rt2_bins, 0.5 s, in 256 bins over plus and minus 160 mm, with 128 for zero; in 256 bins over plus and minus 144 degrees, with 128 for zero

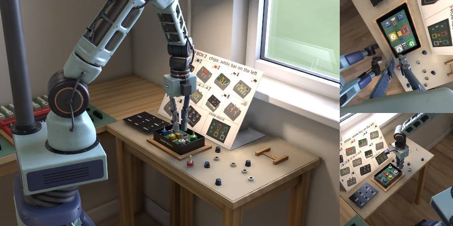R 423 174 919, 1 1 -100, 99 12 1, 17. Base. Camera -163 -1256 1650, 33 85 -41, 93 -36 0

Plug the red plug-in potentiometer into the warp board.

0 129 65 105 128 128 132 224 128 128 128
